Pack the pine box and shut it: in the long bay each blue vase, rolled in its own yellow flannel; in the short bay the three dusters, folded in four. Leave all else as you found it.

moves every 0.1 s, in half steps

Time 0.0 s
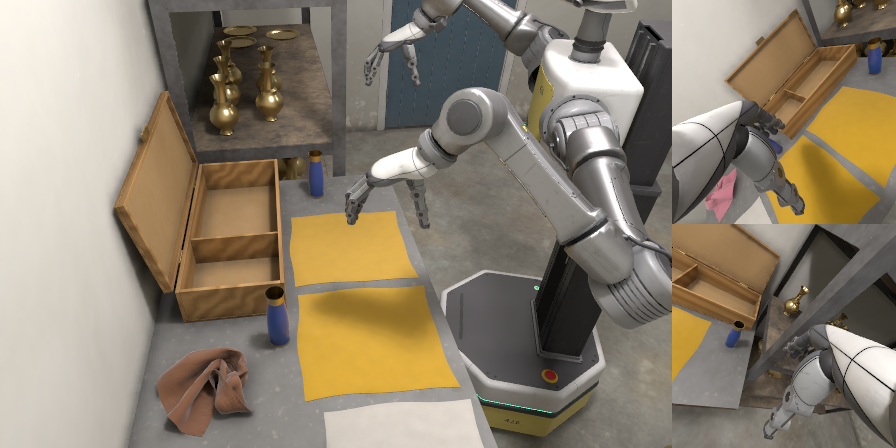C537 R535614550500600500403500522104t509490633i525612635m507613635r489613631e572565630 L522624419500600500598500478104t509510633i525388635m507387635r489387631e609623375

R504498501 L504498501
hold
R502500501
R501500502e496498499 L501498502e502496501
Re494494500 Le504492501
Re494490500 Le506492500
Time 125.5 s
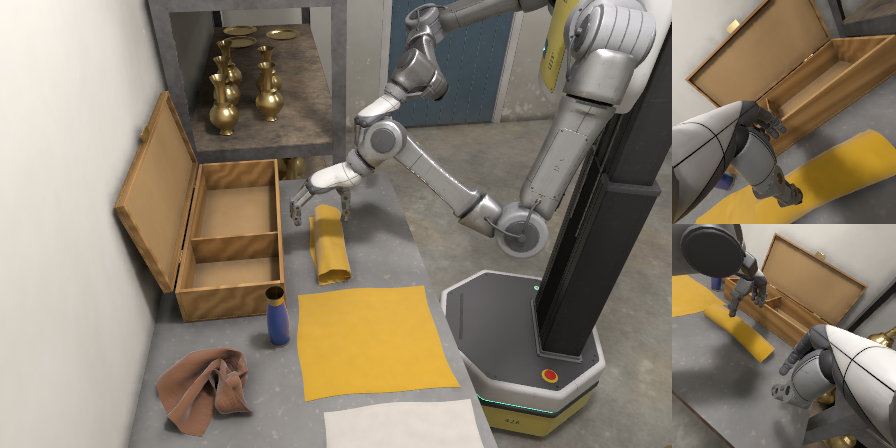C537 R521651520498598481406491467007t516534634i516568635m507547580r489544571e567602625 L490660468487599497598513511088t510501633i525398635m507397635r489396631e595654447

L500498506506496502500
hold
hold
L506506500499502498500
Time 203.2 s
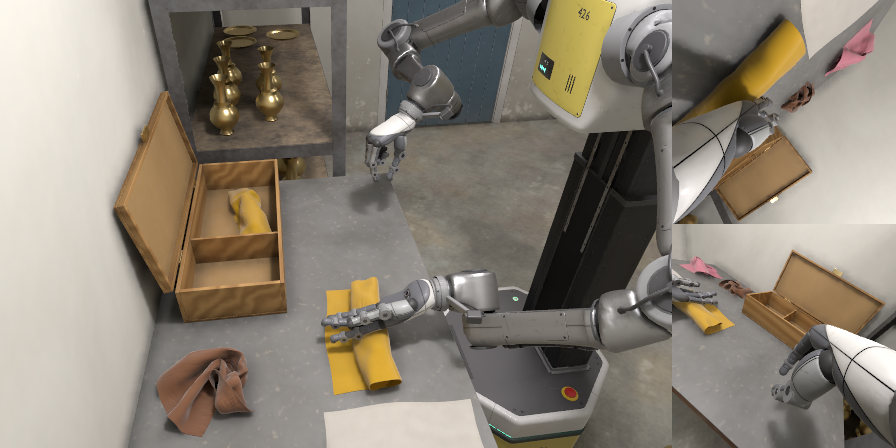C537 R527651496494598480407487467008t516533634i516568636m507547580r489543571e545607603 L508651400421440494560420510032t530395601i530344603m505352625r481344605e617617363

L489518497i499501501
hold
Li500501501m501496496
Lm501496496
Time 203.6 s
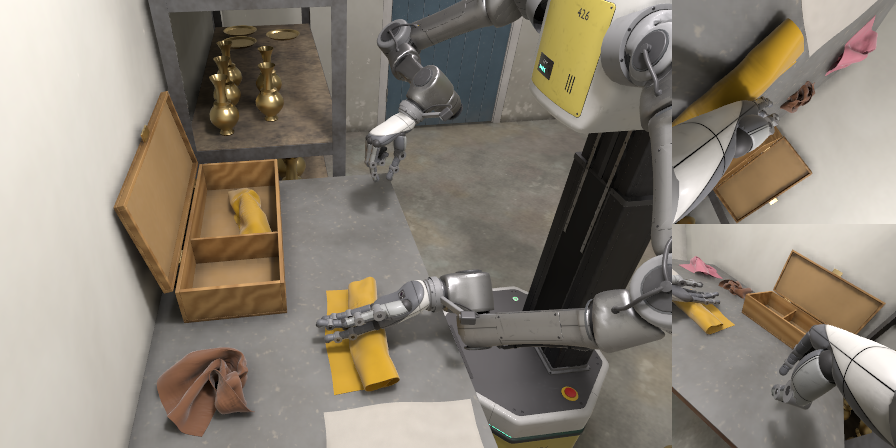C537 R526651496494598480407487467008t516533634i516568636m507547580r489543571e545607603 L505651399421440494560420510031t530395601i529345604m505351624r481344605e616617363

Lm502495496
hold
hold
L509512498m500497499
L507506498498500499500m498499500
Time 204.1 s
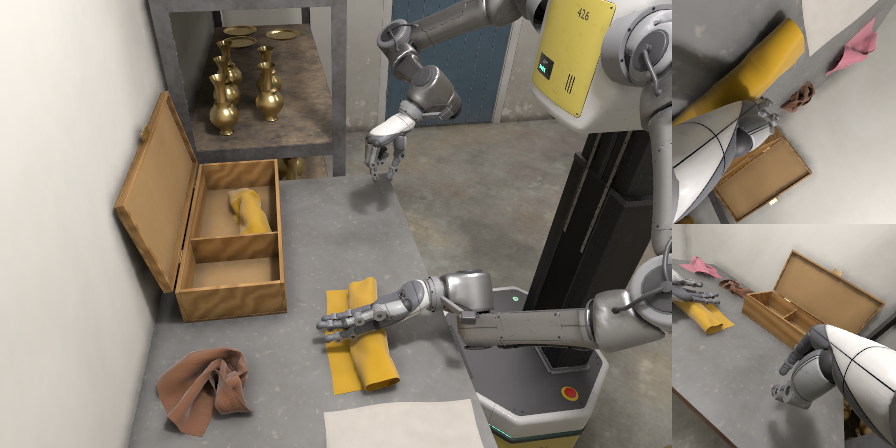C537 R526651496494598480407487467008t516533634i516568636m507547580r489543571e545607603 L505651399421440494560420510033t530395601i529345604m507348622r481344605e616617363

L507494498499500498500m497501501
L504478499497500497500m498502501
L508468502497502497500m500502501
L511468503499502496500e503474484
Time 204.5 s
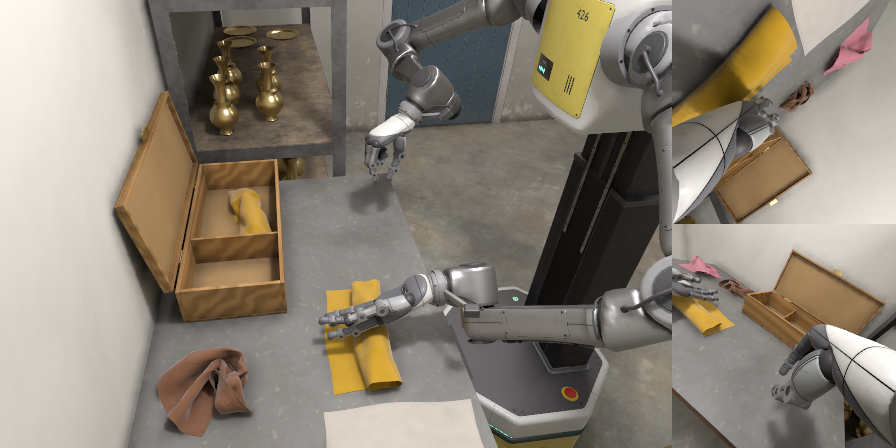C537 R526651495494598480407487467008t516533634i516568636m507547580r489543571e545607603 L506648399419442494557419511032t530395601i529345604m504349623r481344605e617615361

L520474504501500496500m501501500
L516484503m501500500
L508494502500500500500
hold
L501498502
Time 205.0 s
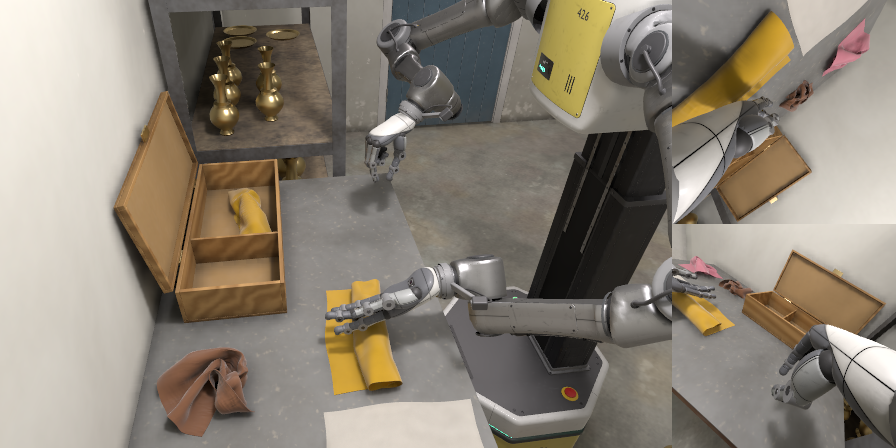C537 R526651495494598480407487467008t516533634i516568636m507547580r489543571e545607603 L508645399417444494555417510032t530395601i529345604m505350623r481344605e619611359

L504492501500500500500
L508488500501498498500
L516488501
L522488504500500500500
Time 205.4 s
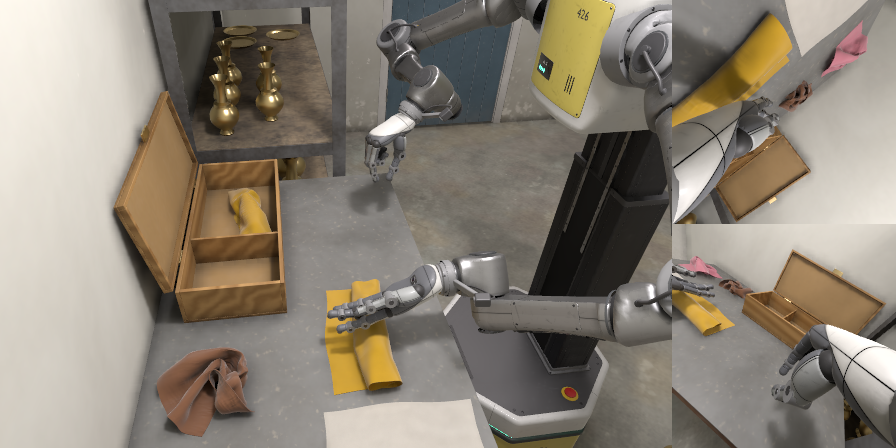C537 R526651495494598480407487467008t516533634i516568636m507547580r489543571e545607603 L510643399417445493554417510032t530395601i529345604m506350623r481344605e620610358

L532488505500500500500
L542490506501500498500
L540494506499500496500
L529496507
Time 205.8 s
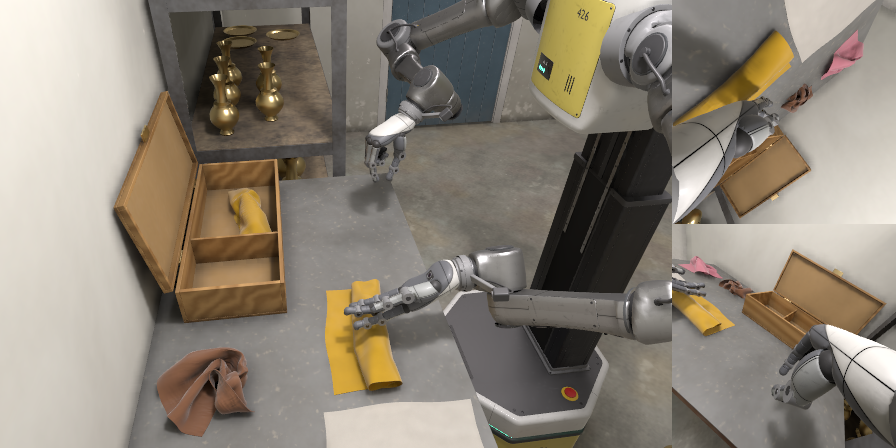C537 R526651495494598480407487467008t516533634i516568636m507547580r489543571e545607603 L517642400416447493552415510032t530395601i529345604m506350623r481344605e625608356

R501498502 L515498505
L506498502
hold
hold
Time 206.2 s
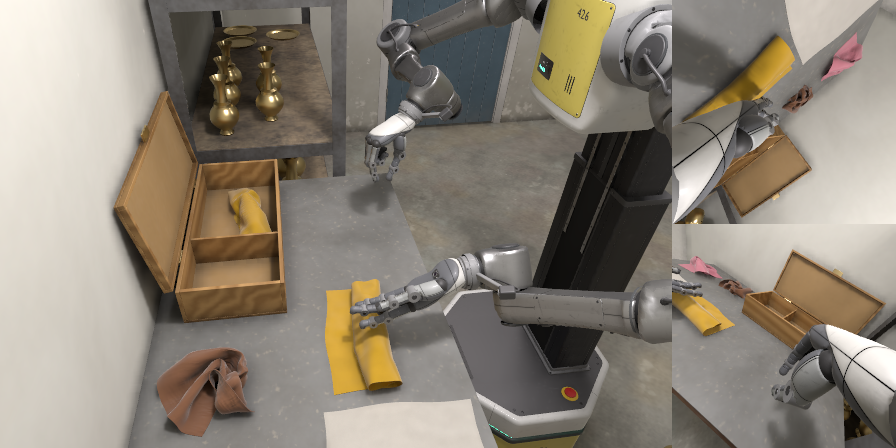C537 R526651496494598480407487467008t516533634i516568636m507547580r489543571e545607603 L519642400415447493552415510032t530395601i529345604m506350623r481344605e626607356

L505502504
L508506502
L510510503
L511514503
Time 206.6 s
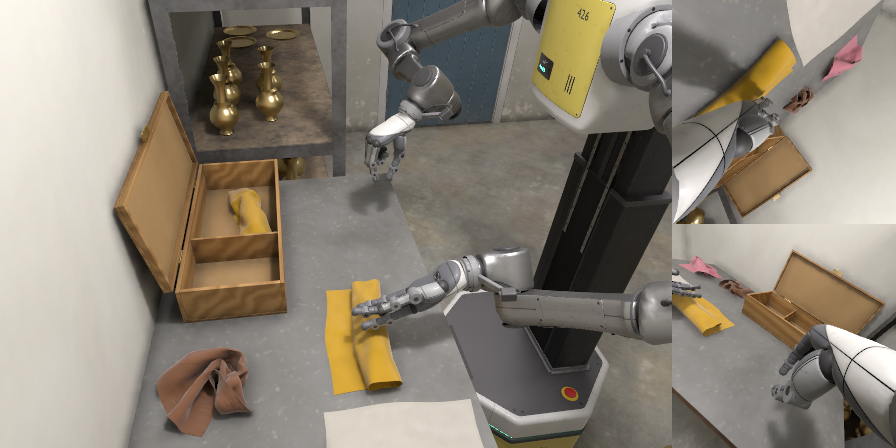C537 R526651496494598480407487467008t516533634i516568636m507547580r489543571e545607603 L520643400415447493552415510032t530395601i529345604m506350623r481344605e626608356

L513518504
L515518505
L511514503
L508508502
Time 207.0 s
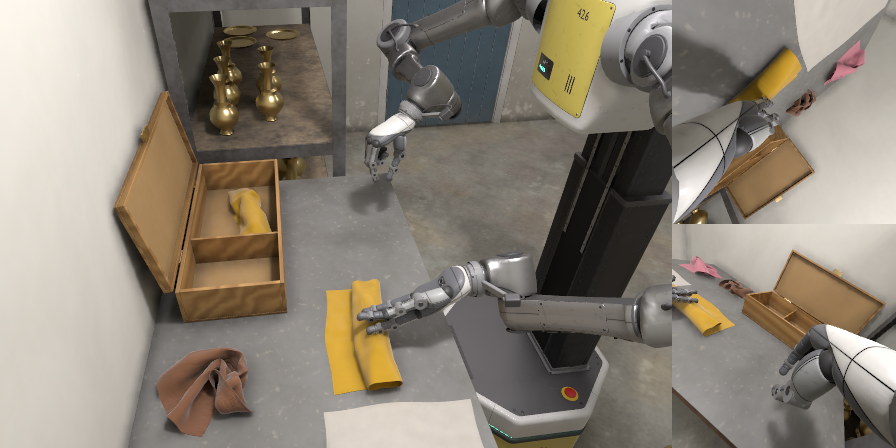C537 R526651496494598480407487467008t516533634i516568636m507547580r489543571e545607603 L522647401416447493552416510031t530395601i529346606m506350623r481344606e628610357

L498504501
L489504501
L484504499
L482504499
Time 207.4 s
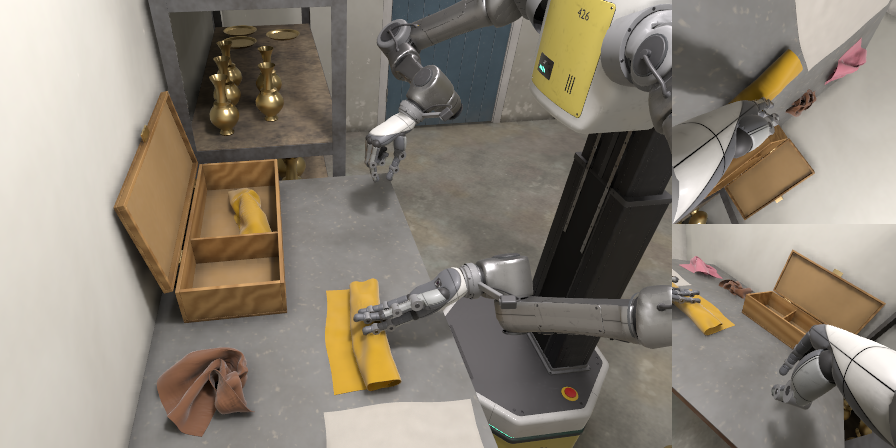C537 R526651496494598480407487467008t516533634i516568636m507547580r489543571e545607603 L520648401416446493553416510031t530395601i529347607m506350623r481345607e626611358

L480504498
L480504498e480500502
L482506499
L482506499
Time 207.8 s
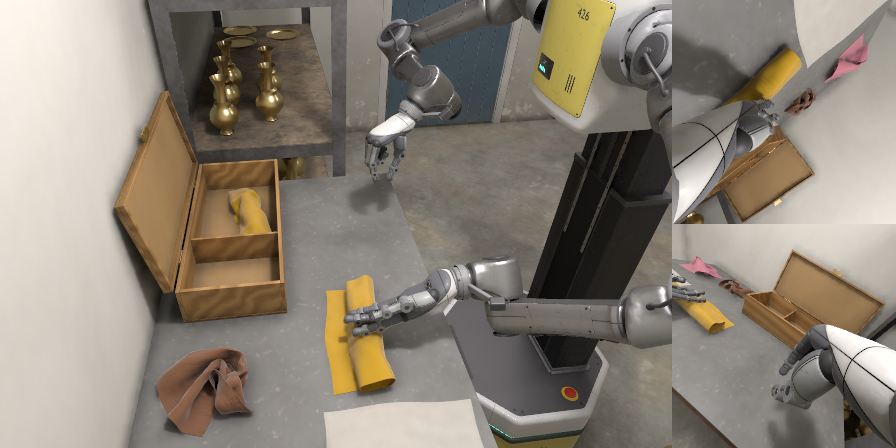C537 R526651496494598480407487467008t516533634i516568636m507547580r489543571e545607603 L516648400416446494553416511030t530395601i529348608m506350623r481345607e623611358

L482506499r500498498
L482506497r500497497
L482506497501500498500r500498498
L482506497r500499499
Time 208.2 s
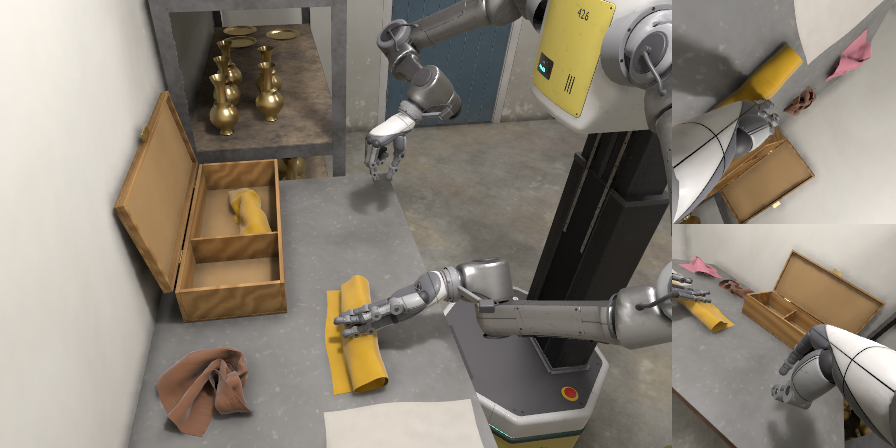C537 R526651496494598480407487467008t516533634i516568636m507547580r489543571e545607603 L511649399416446493553416510030t530396601i529348608m506351624r481344606e620612359

L482506499i500497497
L482506499
L480506498
L480506496
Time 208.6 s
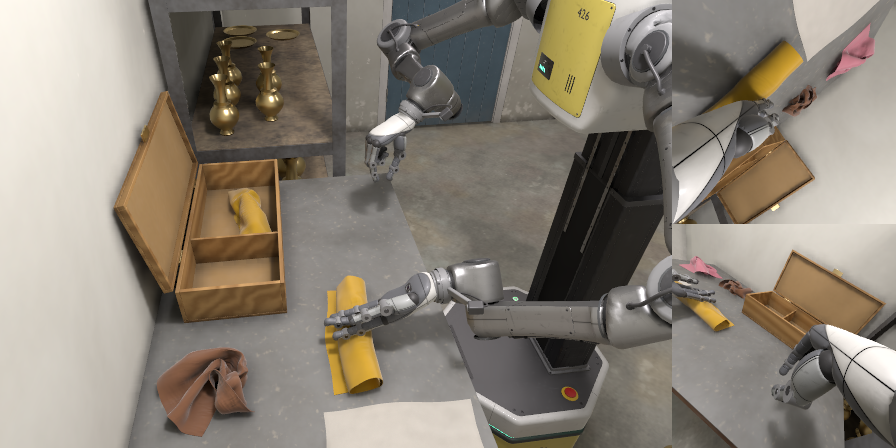C537 R526651496494598480407487467008t516533634i516568636m507547580r489543571e545607603 L507649399416447493553416510031t530395601i529347607m505351625r481344606e618613360

L484506497
L484504497
L482506499
L482506499
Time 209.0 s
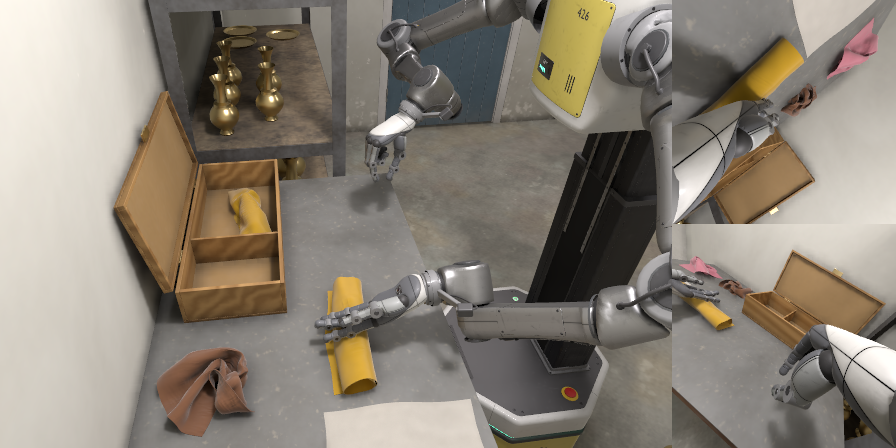C537 R526651496494598480407487467008t516533634i516568636m507547580r489543571e545607603 L502650398416447493553416510031t530395601i529346606m505351624r481344606e615614362

L482506499
L482508497
L482508497
L484506497
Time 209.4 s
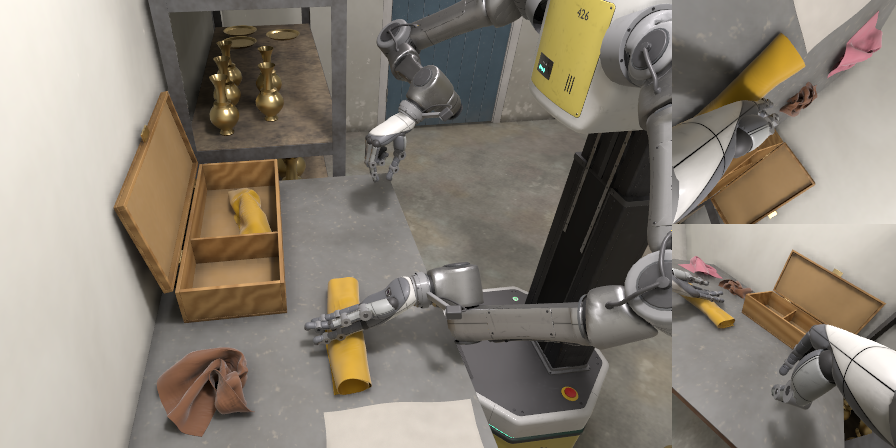C537 R526651496494598480407487467008t516533634i516568636m507547580r489543571e545607603 L497650398416447493553416510031t530395601i529346606m505351625r481343606e612615363

L484506499
L482508499
L482506497
L482508497
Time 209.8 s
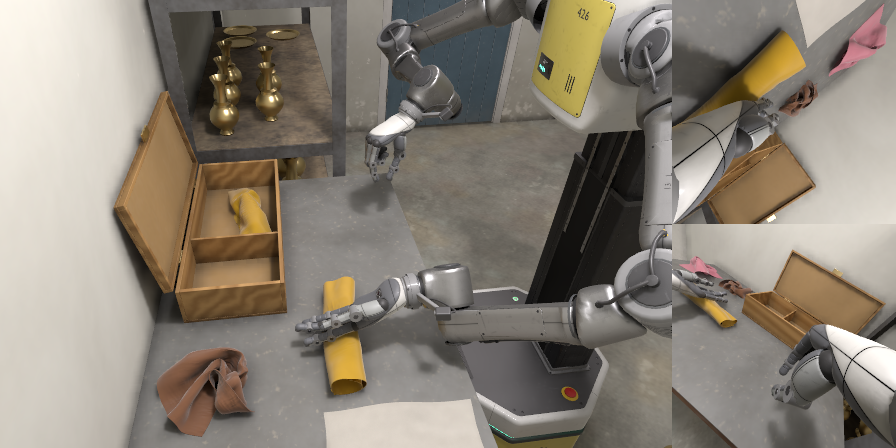C537 R526651496494598480407487467008t516533634i516568636m507547580r489543571e545607603 L493651397416447493552415510031t530395601i529346605m505351625r481343605e609616364

L482508497
L484506497e481500507
hold
L500504500
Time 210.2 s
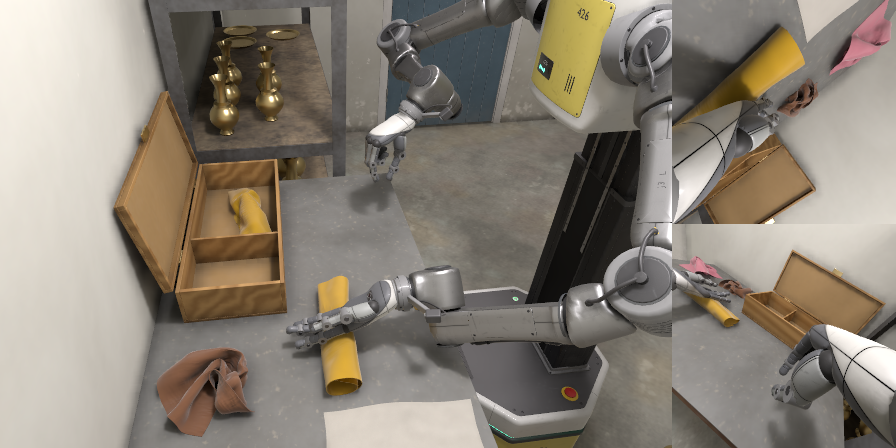C537 R526651496494598480407487467008t516533634i516568636m507547580r489543571e545607603 L489652397415447493552415510031t530395601i529345605m505351625r481343605e607616365

hold
hold
hold
L504498501
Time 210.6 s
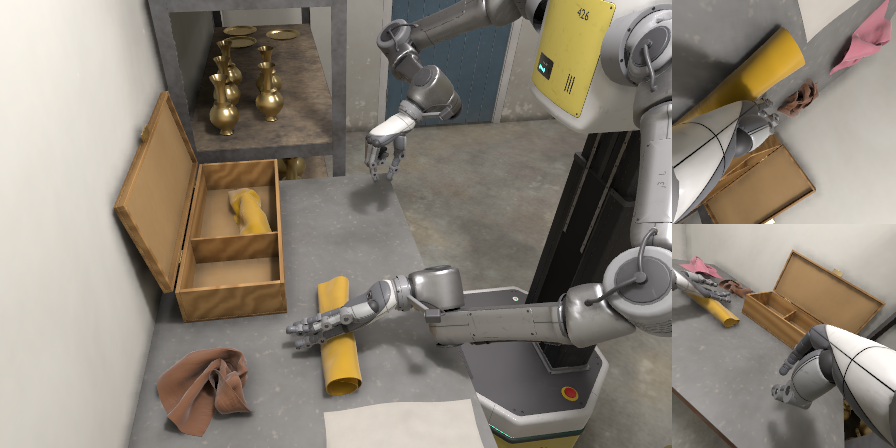C537 R526651496494598480407487467008t516533634i516568636m507547580r489543571e545607603 L489652397415447493552415510031t530395601i529345605m505351625r481343605e606616365

L504490501
L506476500
L508464500
L512464502
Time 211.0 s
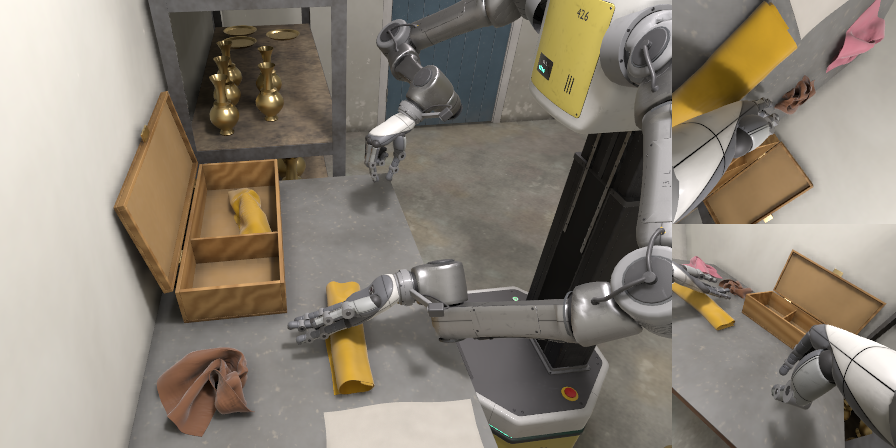C537 R526651495494598480407487467008t516533634i516568636m507547580r489543571e545607603 L490647396415447493552415510032t530395601i529345605m506350624r481343605e608614363

L517470505500500500500
L513482504
L506492502
hold
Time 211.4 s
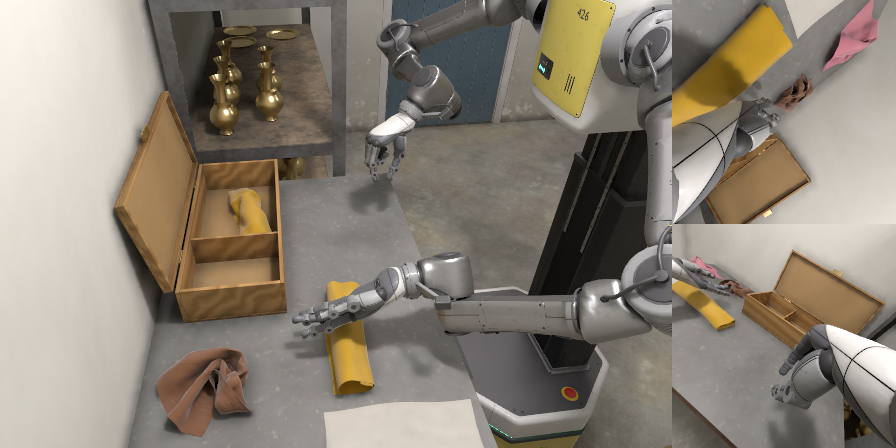C537 R526651496494598480407487467008t516533634i516568636m507547580r489543571e545607603 L492644397415448493552415510032t530395601i529345605m506350624r481343605e609612362

hold
L510494503500500500500
L517490505
L522488504
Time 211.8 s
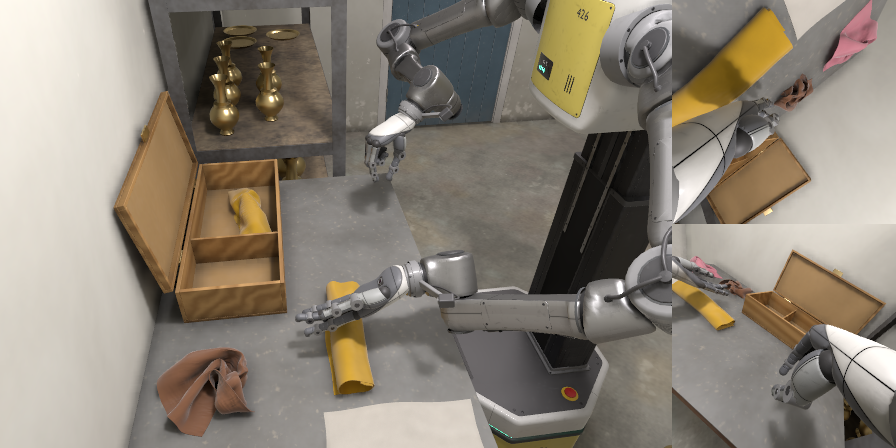C537 R526651496494598480407487467008t516533634i516568636m507547580r489543571e545607603 L494643397415448493551415510032t530395601i529345605m506350624r481343605e611611361

L524488505
L534488506500500500500
L542490506
L538494505500500500500
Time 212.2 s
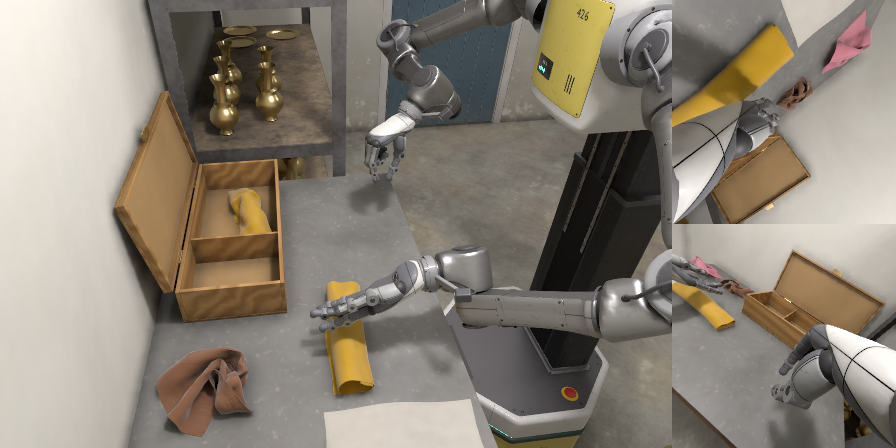C537 R526651496494598480407487467008t516533634i516568636m507547580r489543571e545607603 L500641398415448493551414510032t530395601i529345605m506350624r481343605e615609359

L526496504
L511496503
hold
hold
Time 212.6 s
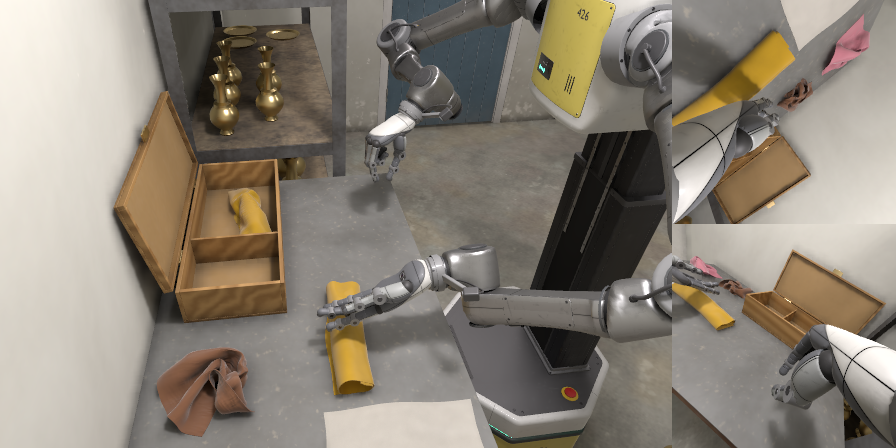C537 R526651496494598480407487467008t516533634i516568636m507547580r489543571e545607603 L503641398415448493551414510032t530395601i529345605m506350624r481343605e617609358

hold
L508502502
L511506503
L515512505
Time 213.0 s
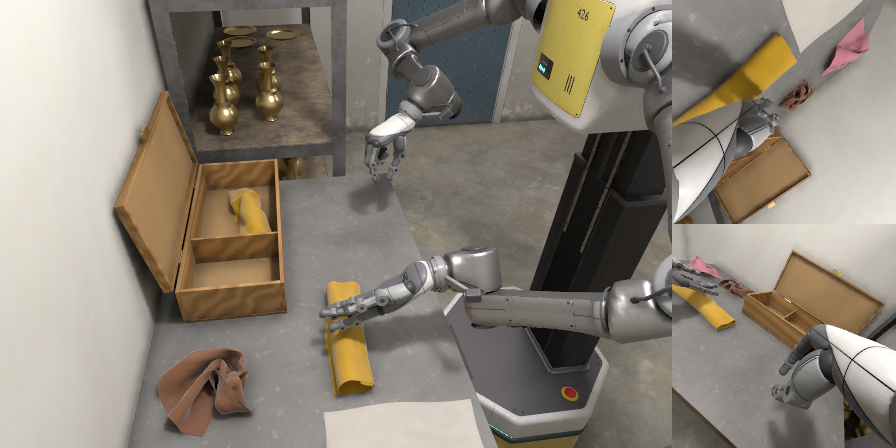C537 R526651496494598480407487467008t516533634i516568636m507547580r489543571e545607603 L505642398415448493551415509032t530395601i529345605m506350624r481343605e618609358

L520514504
L524516505
L524516505
L518514503
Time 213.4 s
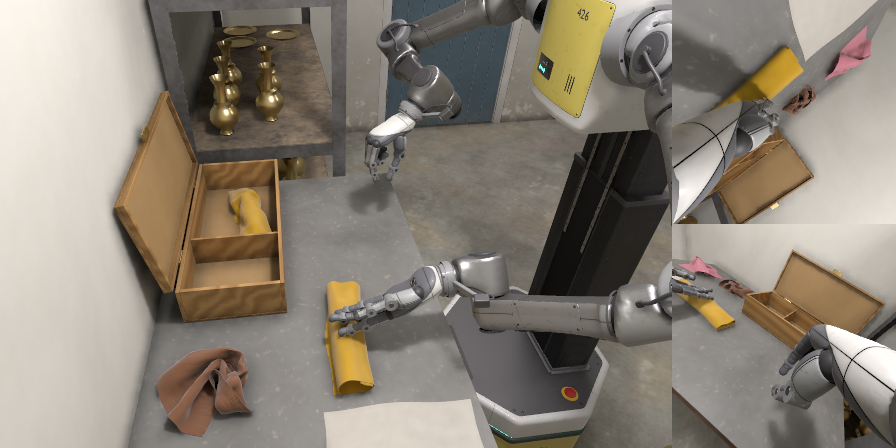C537 R526651496494598480407487467008t516533634i516568636m507547580r489543571e545607603 L509646399415448493551414510032t530395601i529345605m506350624r481343605e620611359

L511508503
L499504502
L490504499
L484504499
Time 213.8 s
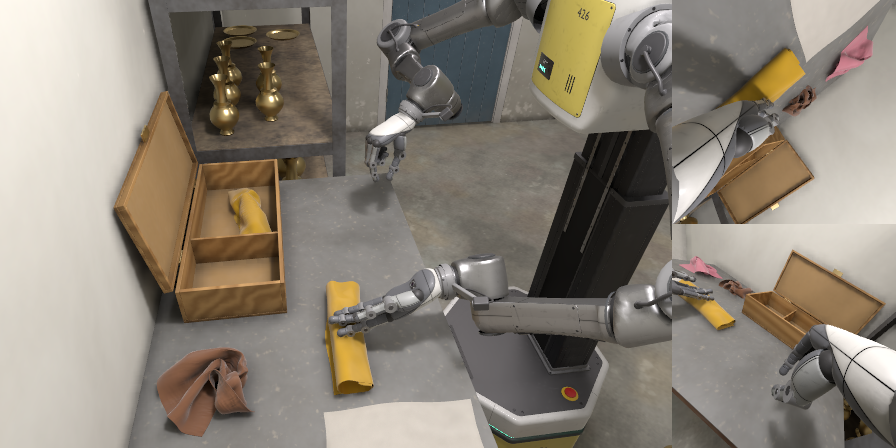C537 R526651496494598480407487467008t516533634i516568636m507547580r489543571e545607603 L508647399415448493552415510031t530395601i529347607m506350624r481345607e620612359

L482504499
L480504498499500498500
L480504498e480500504
L480504498e480500504
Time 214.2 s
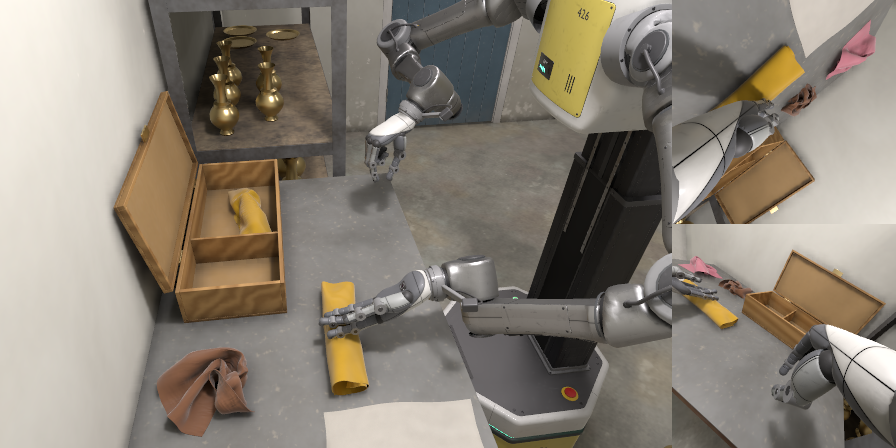C537 R526651496494598480407487467008t516533634i516568636m507547580r489543571e545607603 L503648398415448493551415510031t530395601i529347607m506350624r481345608e617612360

L482506499e482502505
L482506499
L482506499
L482506499i500497496
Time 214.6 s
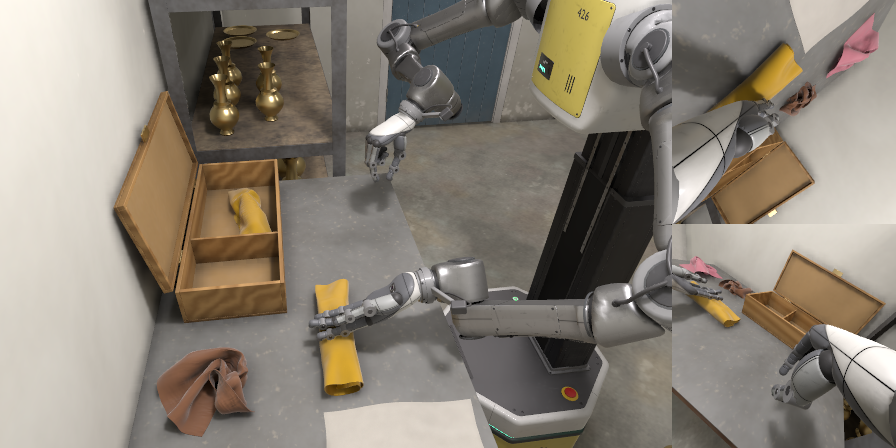C537 R526651496494598480407487467008t516533634i516568636m507547580r489543571e545607603 L499648398415448493551415510031t530395601i529348608m506350624r481345607e614613361

L482506499
L482506499i499497496
L482506499i499495494
L482506499i499494492
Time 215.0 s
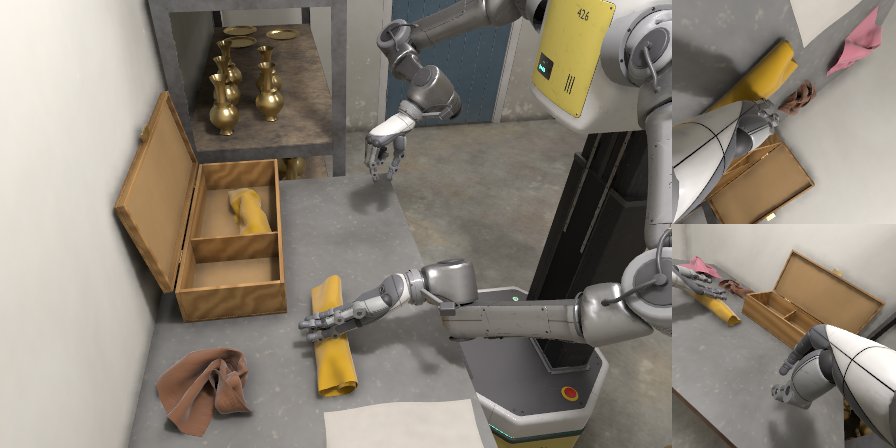C537 R526651496494598480407487467008t516533634i516568636m507547580r489543571e545607603 L494649397415448493551415510030t530396601i528347607m506351624r481344607e611614362

L482506499i499494492
L482510499i499494493
L481512501i500497497
L483512501i500498499
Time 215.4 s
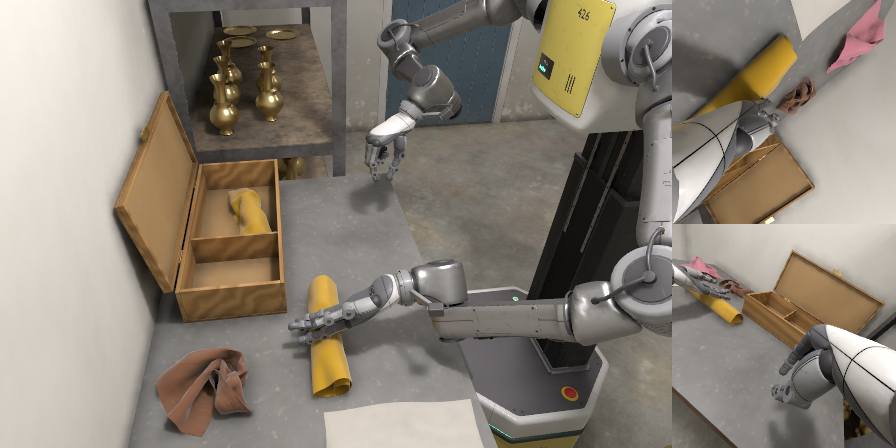C537 R526651496494598480407487467008t516533634i516568636m507547580r489543571e545607603 L489649397415448493551415511031t530395601i529345605m506351625r481344606e608614364

L484512499
L484512497i500500499
L484510497i501499498
L484510499i501499498
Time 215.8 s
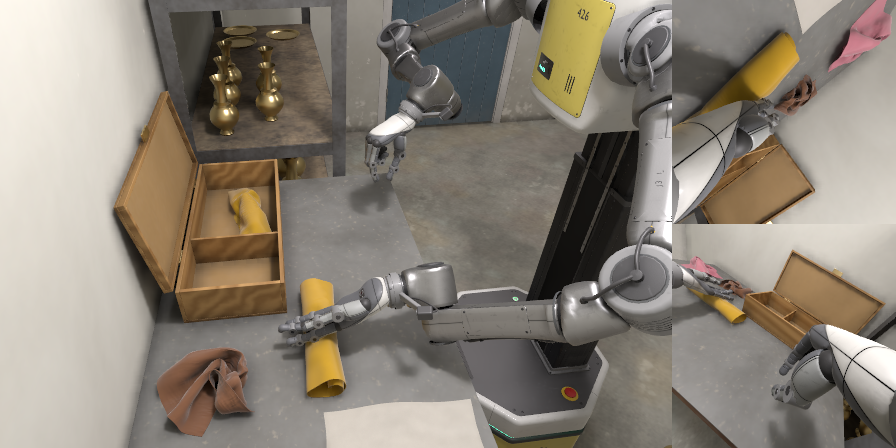C537 R526651496494598480407487467008t516533634i516568636m507547580r489543571e545607603 L485650396415448493551415510030t530395601i529347607m506352625r481344606e605615366

L485510500i500498497
L494510500
L500508500
Li500498498
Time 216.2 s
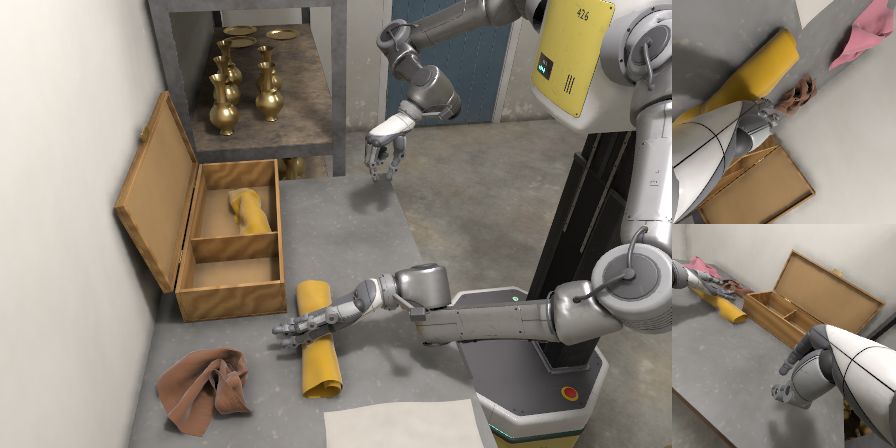C537 R526651496494598480407487467008t516533634i516568636m507547580r489543571e545607603 L483650396415448493551415510030t530395601i529348607m506351625r481343606e603616367

hold
L506506502
L506498502i500498498
L508488502
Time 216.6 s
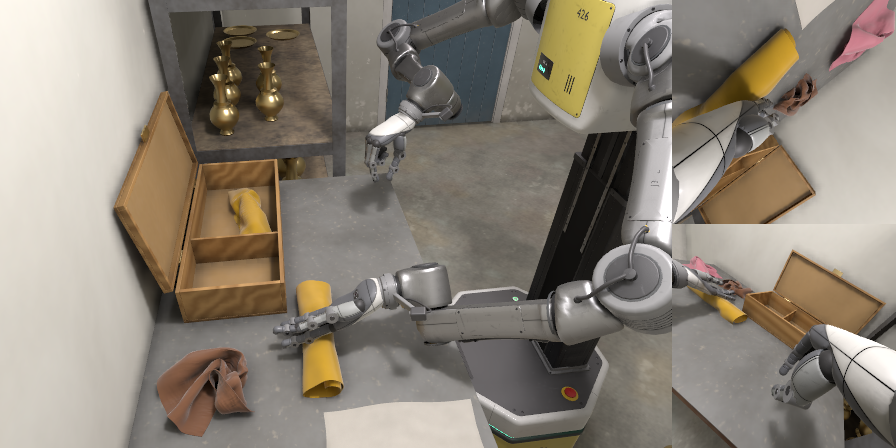C537 R526651496494598480407487467008t516533634i516568636m507547580r489543571e545607603 L483650396414449493550414510031t530395601i529346606m506350624r481343605e603616366

L510472501502500501500
L511454499504500501500
L515448498512496502500
L520452496523492501500e511482485
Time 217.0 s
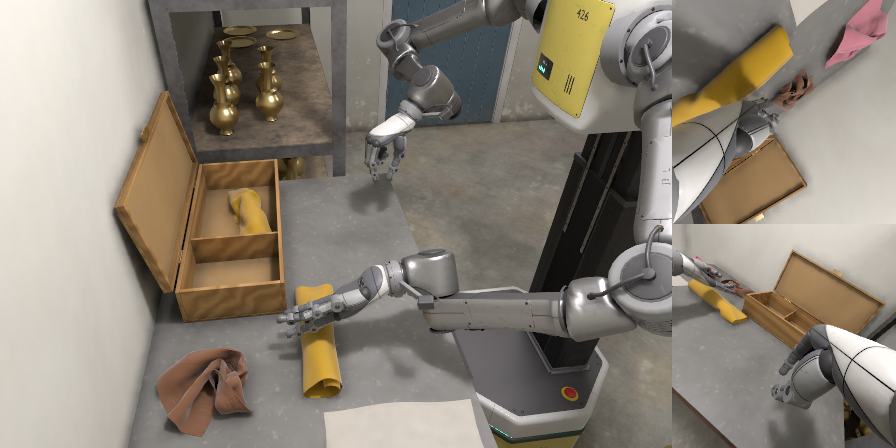C537 R526651496494598480407487467008t516533634i516568636m507547580r489543571e545607603 L486642395415450488550414505032t530395601i529345605m506350624r481343605e606612363

L524458489525490501500e515482486
L516472490516494503500
L507490498
hold
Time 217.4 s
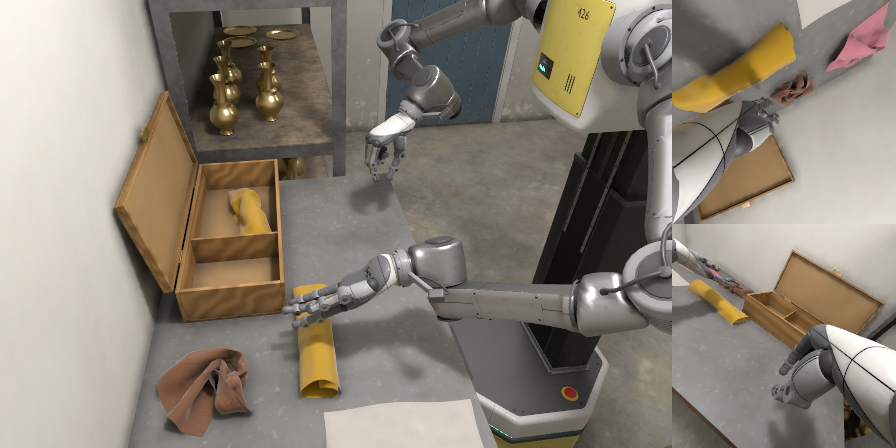C537 R526651496494598480407487467008t516533634i516568636m507547580r489543571e545607603 L488637393416450480551414498032t530395601i529345605m506350624r481343605e608610361

hold
hold
L501492504504498501500
L499488504508496500500
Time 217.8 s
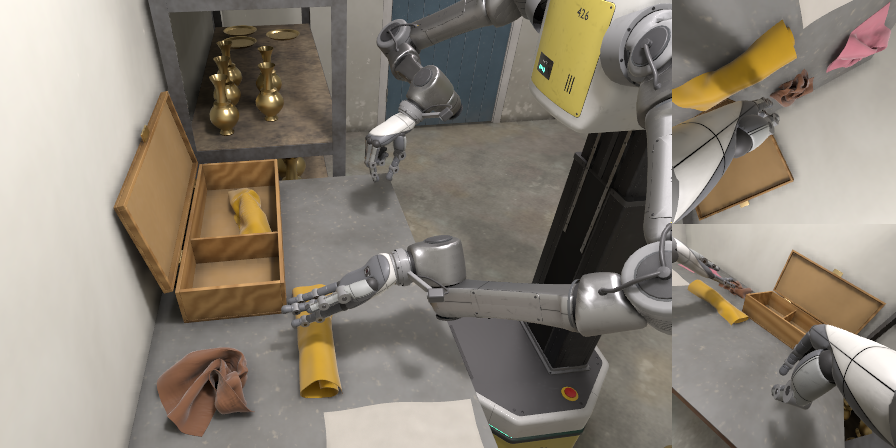C537 R526651496494598480407487467008t516533634i516568636m507547580r489543571e545607603 L488637393416450478551414497032t530395601i529345605m506350624r481343605e608610361

L504484499508496500500
L512480493
L516482490504498501500
L515486492506498502500
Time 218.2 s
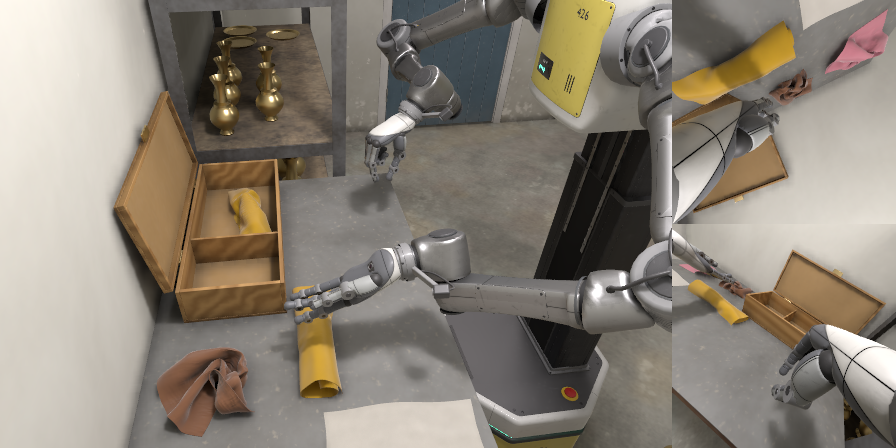C537 R526651495494598480407487467008t516533634i516568636m507547580r489543571e545607603 L490634391417451474552415494032t530395601i529345605m506350624r481343605e610608360

L509490497
hold
hold
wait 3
Lt498509510i499505506m500502501
